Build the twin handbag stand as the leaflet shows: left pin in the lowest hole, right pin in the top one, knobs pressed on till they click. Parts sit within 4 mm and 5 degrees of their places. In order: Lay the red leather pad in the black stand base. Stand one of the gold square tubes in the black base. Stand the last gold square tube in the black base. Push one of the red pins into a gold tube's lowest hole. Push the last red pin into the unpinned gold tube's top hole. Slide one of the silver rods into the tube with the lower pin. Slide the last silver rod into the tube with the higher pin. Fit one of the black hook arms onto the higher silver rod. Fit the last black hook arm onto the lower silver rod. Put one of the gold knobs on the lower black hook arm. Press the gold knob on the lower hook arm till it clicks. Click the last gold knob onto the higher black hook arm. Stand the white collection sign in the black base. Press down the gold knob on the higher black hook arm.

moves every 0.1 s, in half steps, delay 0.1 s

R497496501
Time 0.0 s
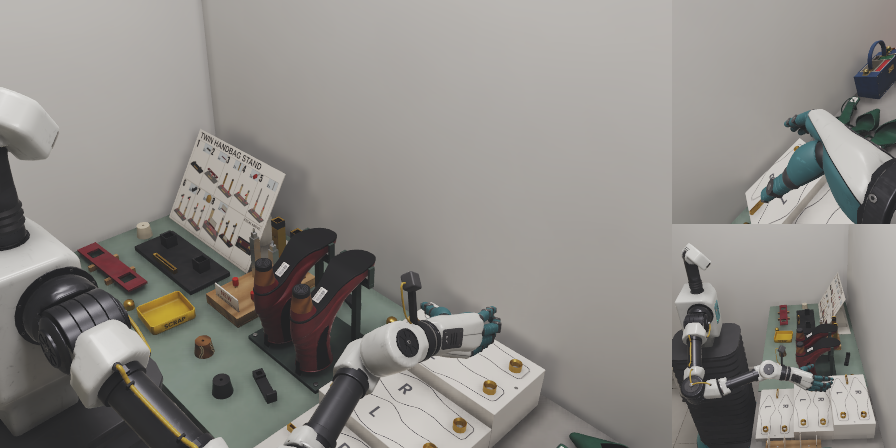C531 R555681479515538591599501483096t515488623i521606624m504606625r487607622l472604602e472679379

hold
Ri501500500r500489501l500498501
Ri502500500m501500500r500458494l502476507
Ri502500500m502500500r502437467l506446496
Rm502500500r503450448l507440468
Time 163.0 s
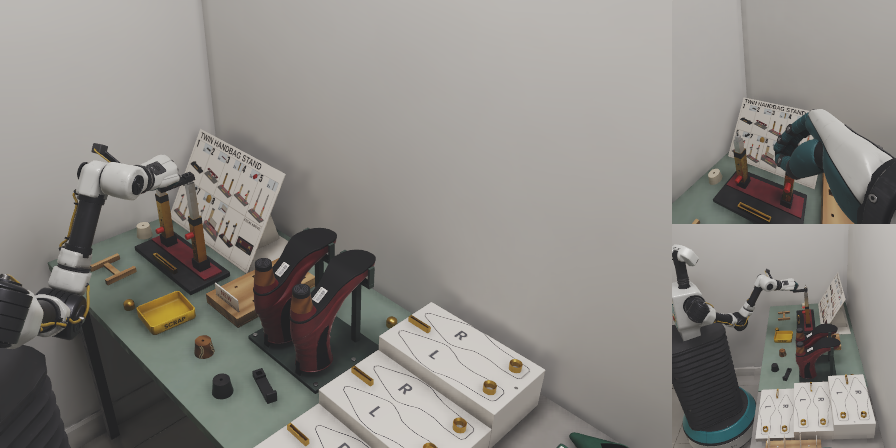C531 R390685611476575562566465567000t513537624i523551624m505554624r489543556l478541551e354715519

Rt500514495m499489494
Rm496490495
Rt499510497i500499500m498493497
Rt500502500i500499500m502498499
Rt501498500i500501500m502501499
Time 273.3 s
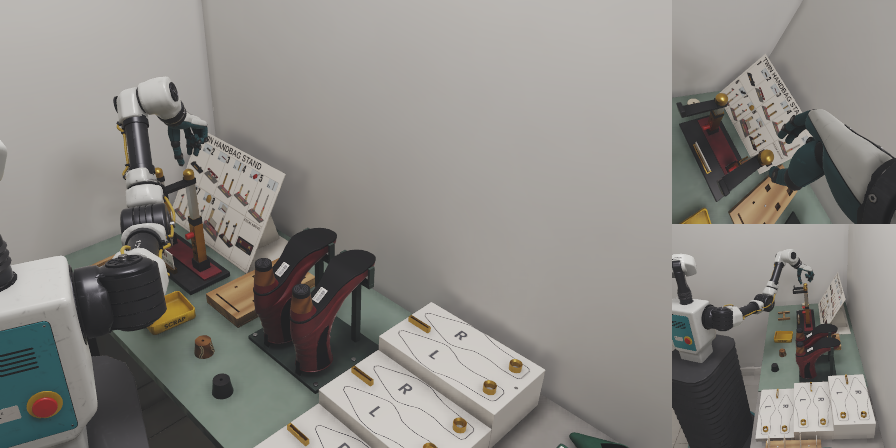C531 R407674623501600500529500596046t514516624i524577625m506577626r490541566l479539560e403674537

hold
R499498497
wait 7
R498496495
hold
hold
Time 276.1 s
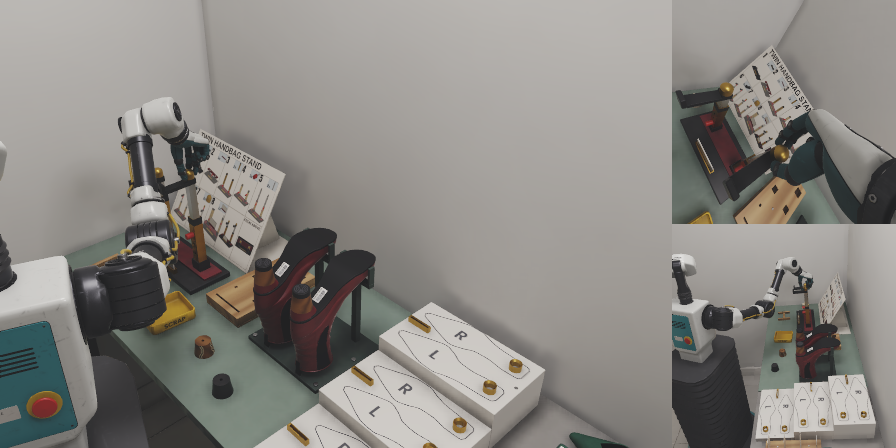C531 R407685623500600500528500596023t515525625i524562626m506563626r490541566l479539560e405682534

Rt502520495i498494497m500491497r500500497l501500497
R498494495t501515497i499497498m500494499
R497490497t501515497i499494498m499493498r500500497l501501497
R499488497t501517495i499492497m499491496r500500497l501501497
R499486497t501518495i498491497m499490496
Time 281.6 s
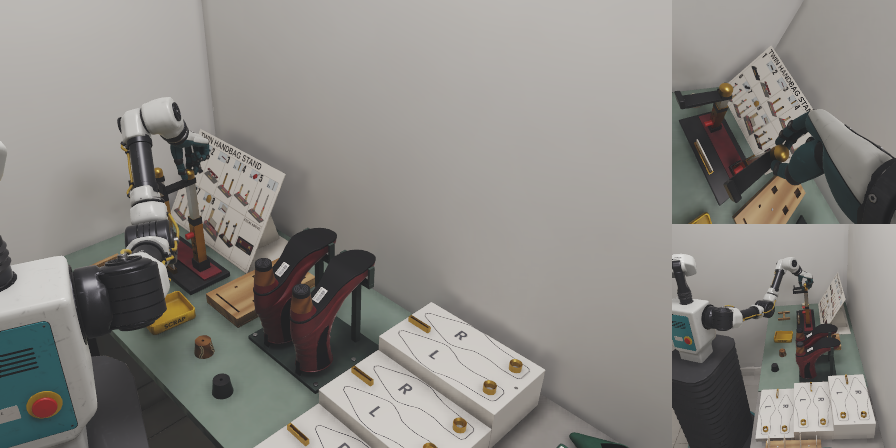C531 R407685623500600500528500596022t515526624i524562625m506563626r490540566l479539559e405682534

Rt502526491i499490496m499490495r500500497l501501497
Ri498488496m499488495r500500497
R499492497t502523492r500500497l501500498
R499490497r500500497l500500498
R499486497
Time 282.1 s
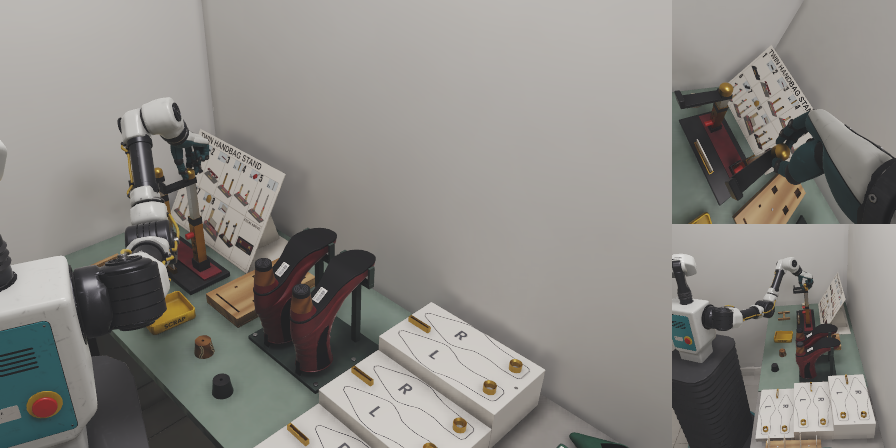C531 R407685623500600500528500596019t515530624i523563625m506564625r490540561l479540555e405682534

R498486495r500501497l500500498
R498488495
Rr500501498l500501498
hold
hold
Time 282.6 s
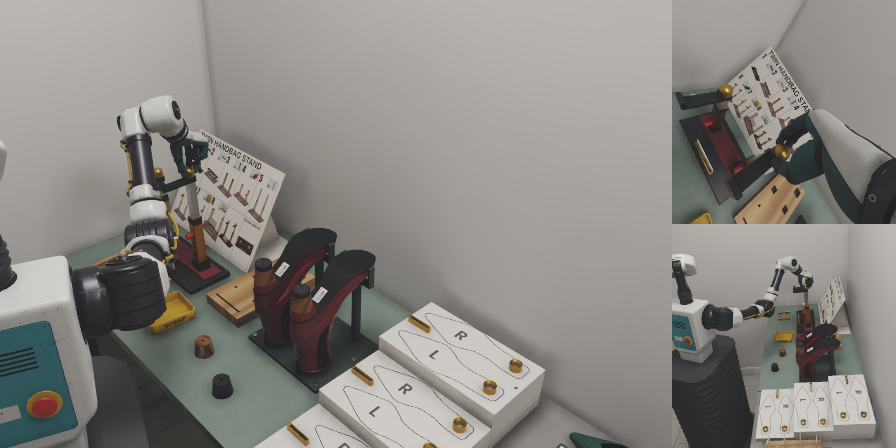C531 R407684623500600500528500596019t515530624i523563625m505563625r490541558l479540552e405682534

Rt501524491r499501499l500501499
hold
hold
R501494498495500502500t502524492r500502499
R503494499490500504500
R503496499
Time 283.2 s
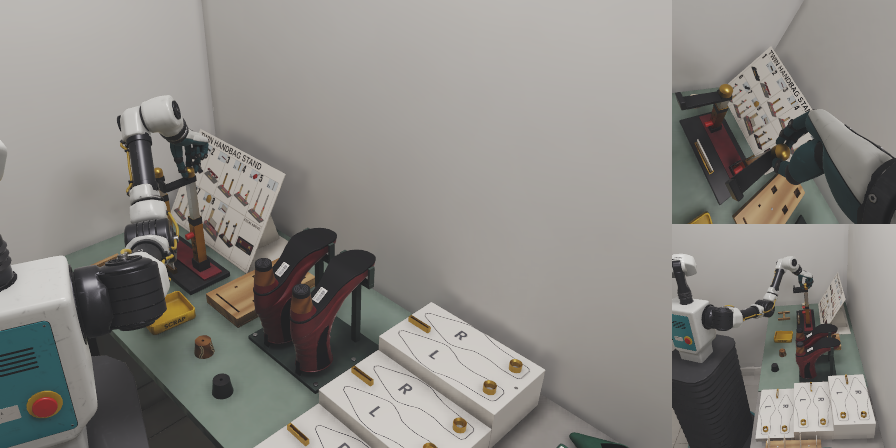C531 R407684623500600500528500596019t515530624i523563625m505564625r490542556l478541551e405681535

R501502498
R498500495
R497496492
hold
hold
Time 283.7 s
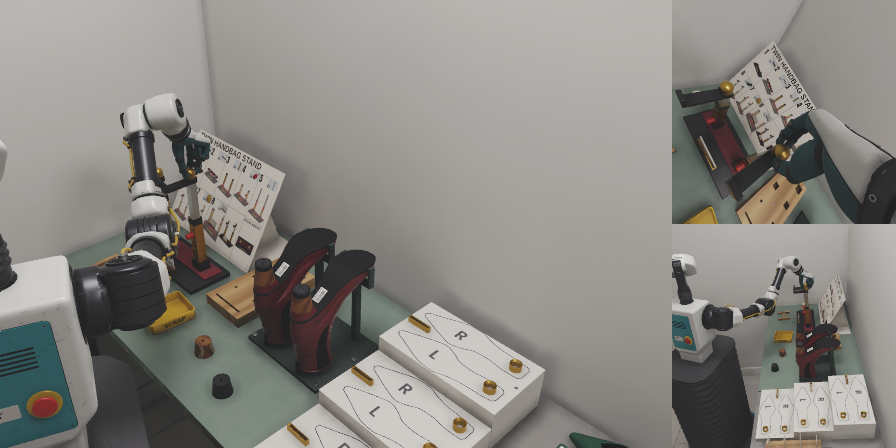C531 R407685623498600496528505596019t515530624i523563625m505564625r490543556l478541551e405679535

hold
Rt501518494i499492497m500491496
Rt500506498i500497499m500497499
Rt500499500i500501500m500501500
Rt500497500i500503500m500503500
Rt500496500i500505500m500505500
Rt500491500i500511500m500510500r500498504l500499504
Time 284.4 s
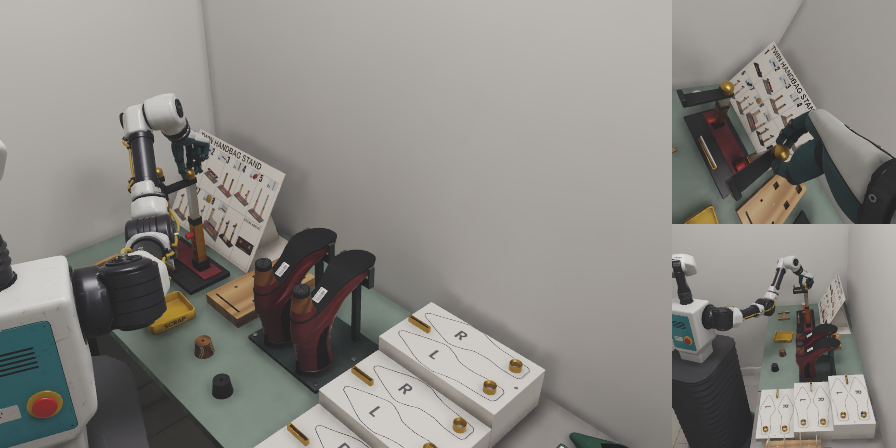C531 R407684623498600496528505596023t515527624i524565625m505566625r490543556l478541551e405679535

Ri500508500m500508500r500499503l500499503
Rt500496500m501504500r500498507l501498506
R499496497r500499504l501500503
Rr500500504l500500503
Rr500500502l500500502
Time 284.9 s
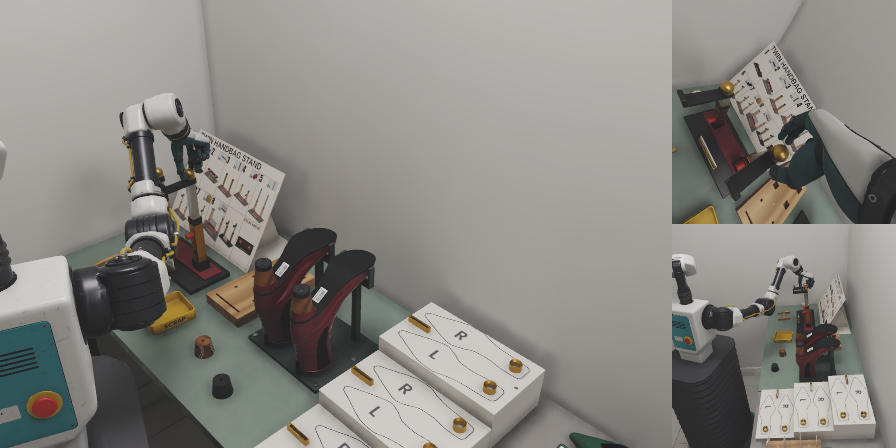C531 R407684623498600495528505596040t515519624i524574625m506574625r490541562l478540556e405679535

Rr500500502
hold
Rr500500501l501500501
Rr500499501
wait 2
R499498497503500499500
R499500497505500498500t500505500i500497500m500495500
R499500497508500497500
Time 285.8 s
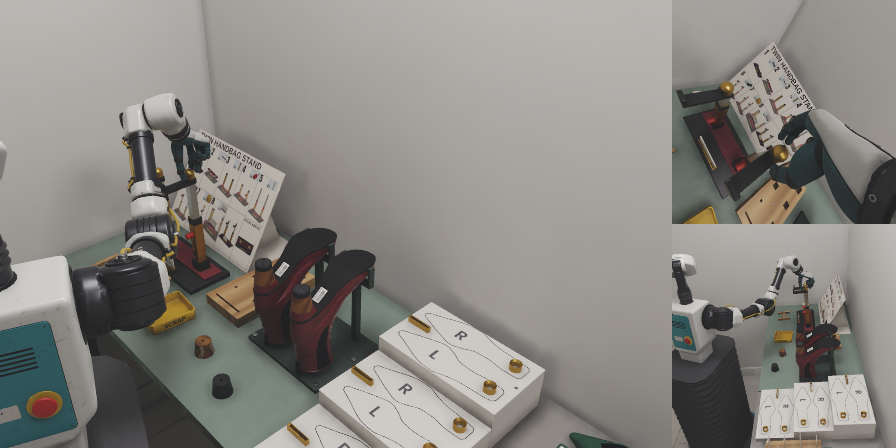C531 R407684623498600496528504596040t515519624i524574625m506574625r490540566l479540559e405679535

Ri500497500m500495500
Rt500504500i500497500m500495500
R499496497503500499500t500504500i500497500m500496500
Rt500504500i500497501m500495500
Rt500504500i500497501m500495500
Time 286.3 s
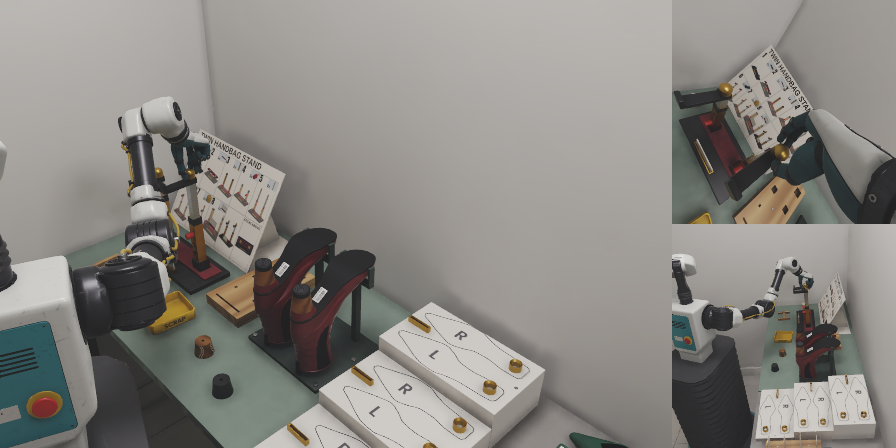C531 R407685623500600500528500596027t515526624i524569625m506566625r490540566l479540559e405682534

Rt500499500i500496500m499500500
Ri500494500m500501500
Ri500494500
Ri500495500
Rt500505499i500498499m500498499
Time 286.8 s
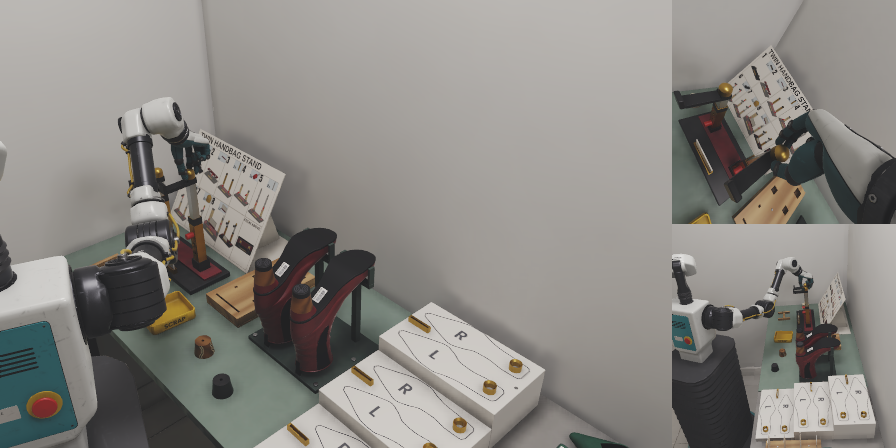C531 R407685623500600500528500596024t515525624i524563626m506565625r490540566l479540559e405682534

Rt501513497i499497498m500495498r500500498l500500498
R500494496t501514497i499496498m500494498r500500497
R499490497t501513497i499494498r500500497l501500497
R499488497500500500500t501514497i499492498m499493498r500500497
R497486497t502517495i499491497m499492497r500500497l501501498
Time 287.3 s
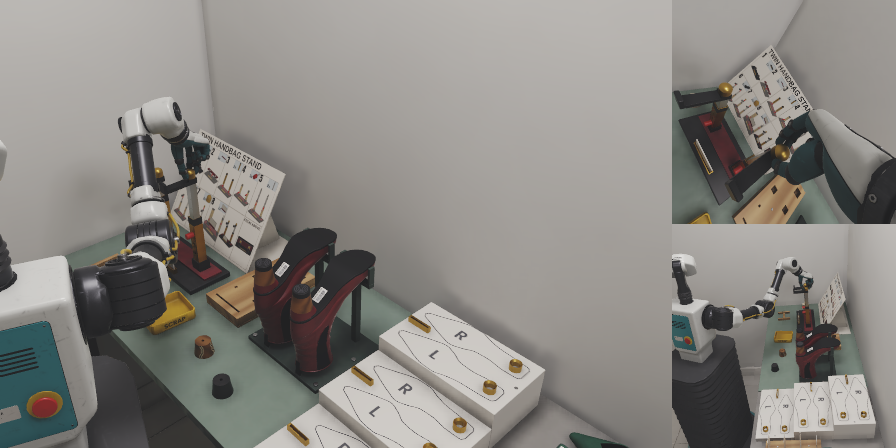C531 R407685623500600500528500596020t515528624i524563625m507564625r490540563l479540557e405682534

R498488495t502519494i498489497m499491496r500500497l500500498
Rt502521493i498489496m500490496r500500497l500500498
Rt502524492i498488496m500489495l500500498
Rr500501498l500501498
Rr500501498l500501498
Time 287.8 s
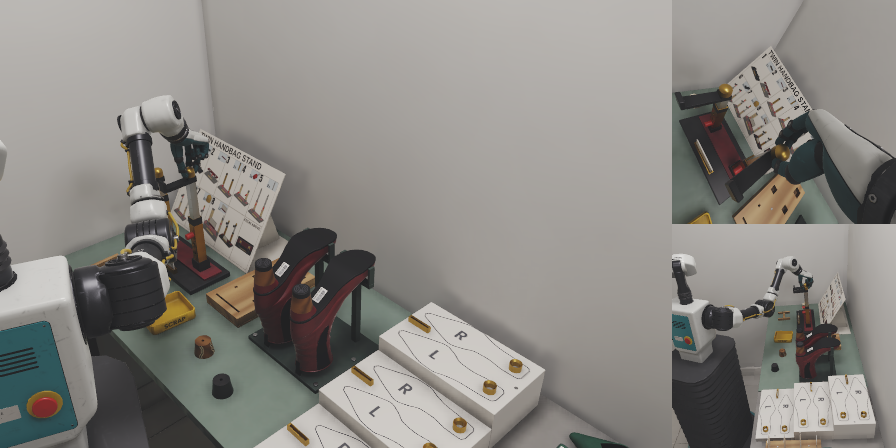C531 R407684623500600500528500596019t515529624i524562625m506563625r490540558l479540553e405681535

hold
hold
R500494500495502502500r499501499l500501499
R499494502490504503500
R499496502490504503500
R498500499r500502499
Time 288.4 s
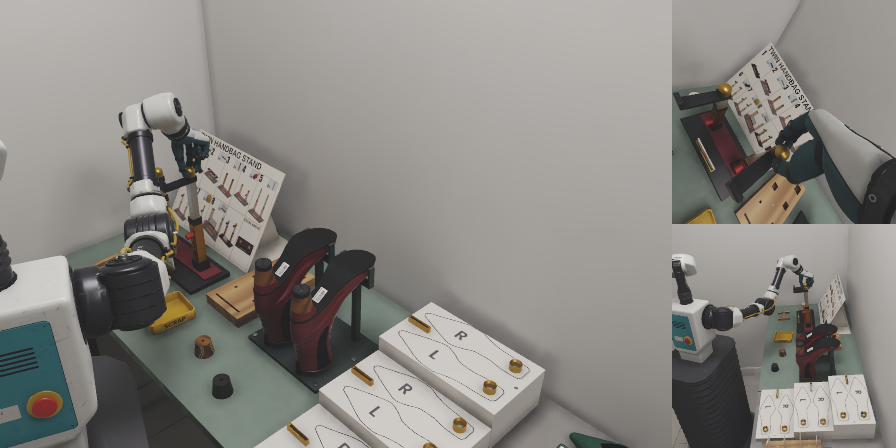C531 R407684624499600497530503595019t515529624i524562625m506563625r490541556l478542551e405679535

hold
R500498496
hold
hold
hold
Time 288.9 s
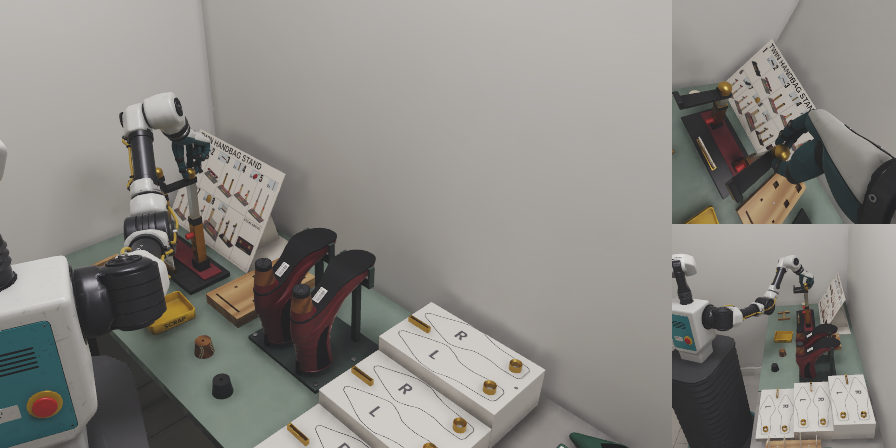C531 R407685624498600495530506595019t515529624i524561625m506563625r490543556l478542551e404678536

R498494495
R497496492
hold
hold
Rt502517494i498492497m499493497
Rt502519494i498491497m499492497
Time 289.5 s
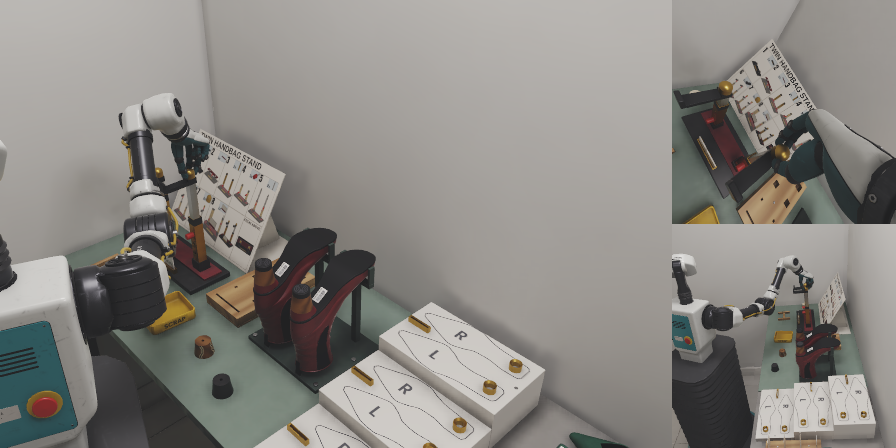C531 R407685623499600495530505595019t515529624i524561625m506563624r490543556l478542551e404679535

Rt502516495i499492498m500493498
Rt501509498i500496499m500496499
R500494496t500501500i500499500m501500500
Rt500498500i500502500m500502500
Rt500497500i500504500m500504500
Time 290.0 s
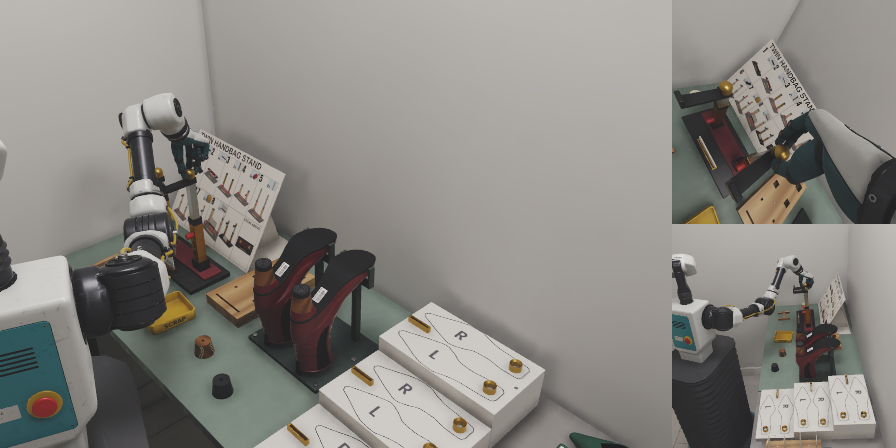C531 R407685623499600495530505595021t515527625i524562625m506564625r490543556l478542551e404678535

Rt500491500i500512500m500510500r500499502l500499501
Rr500496503l501497503
R499496497t500495500r500499505l500499504
Rt500499500r500499504l500499503
Rr500501505l500501504
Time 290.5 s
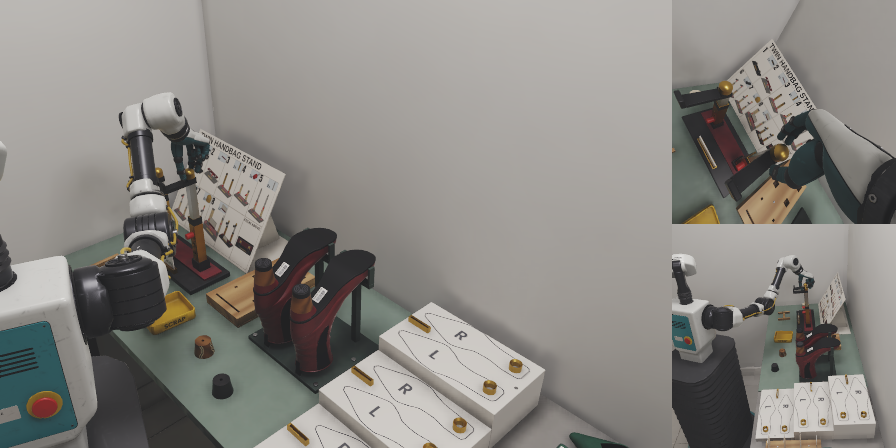C531 R407685623498600495530506595041t515519625i524574626m507574625r490540559l478540554e404678536

Rt500501500r500499505l501499504
Rl501499504
Rr500500502
Rr500500501
hold
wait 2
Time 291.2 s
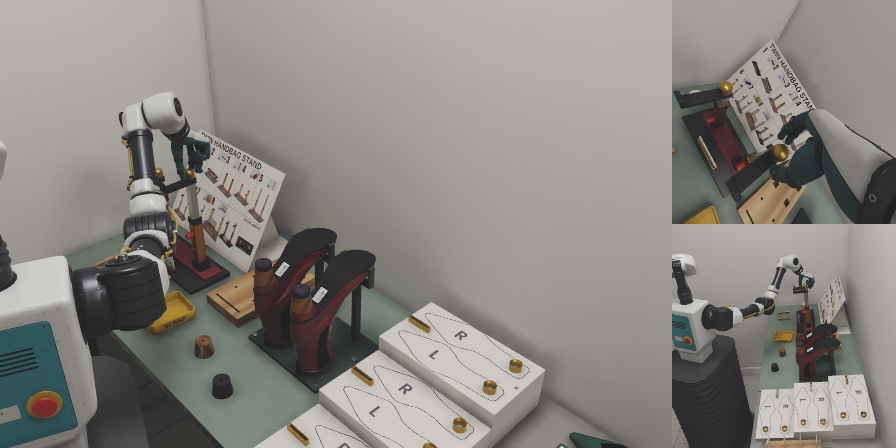C531 R407685623498600495530506595040t515519625i524575626m507574625r490540566l479539559e404678536

R499478497
R497458497
R493438495
R487432495
R471436497501500498500
R453450498
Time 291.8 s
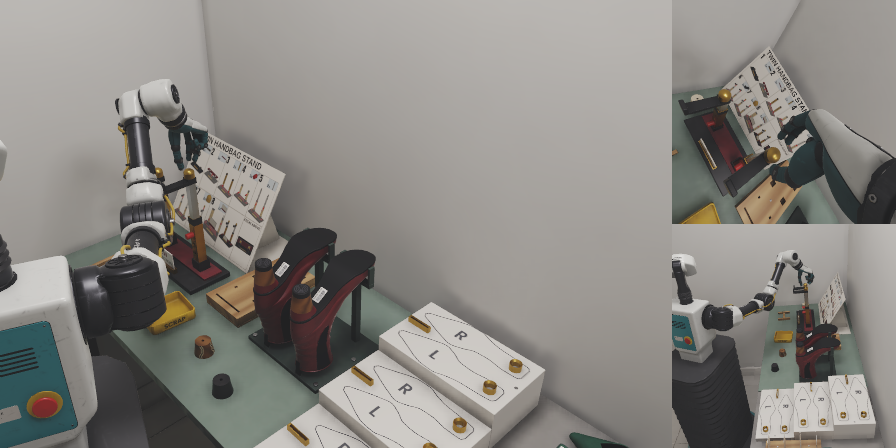C531 R406675623498600495530506595040t515519625i524575626m507574625r490540566l479539559e403671537

R432458498
R420458500
R420464500
R426470500
R444478499
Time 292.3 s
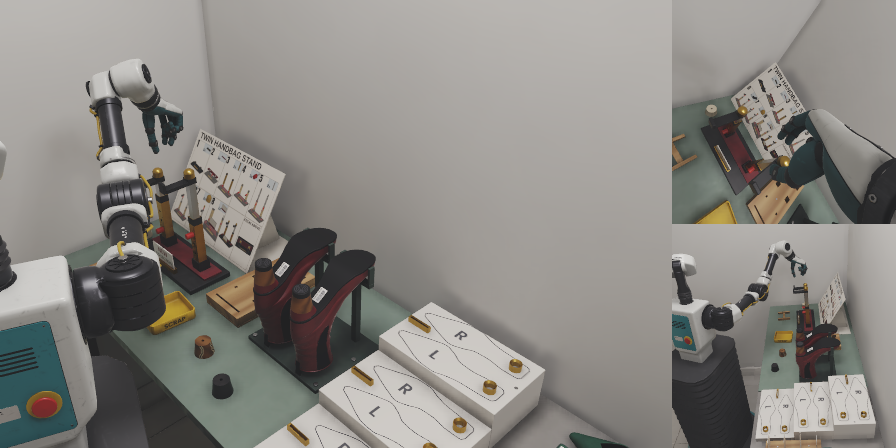C531 R391665624499600494530505595040t515519625i524575626m507574625r490540566l479539559e393658536

R461482499
R479490498
R490494498
hold
hold
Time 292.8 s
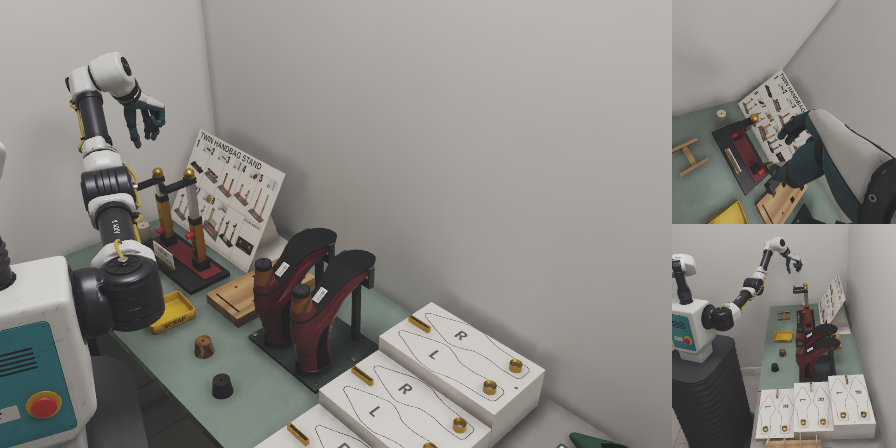C531 R382662624499600494530505595040t515519625i524575626m507574625r490540566l479539559e388651534

hold
hold
hold
hold
hold
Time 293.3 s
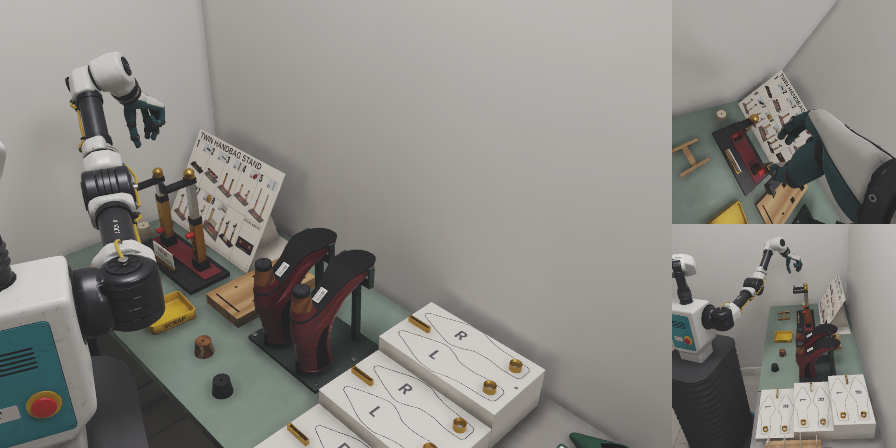C531 R382662624499600495530505595040t515519625i524575626m507574625r490540566l479539559e388651534

hold
hold
hold
hold
hold
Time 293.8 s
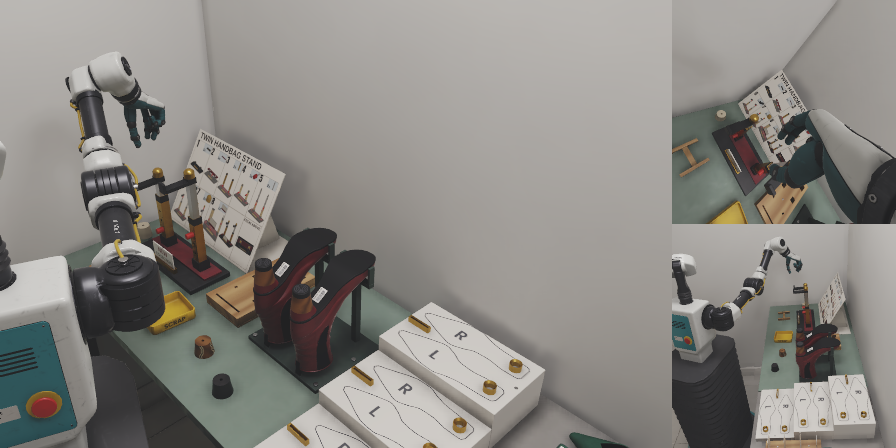C531 R382662624499600495530505595040t515519625i524575626m507574625r490540566l479539559e388651534

done
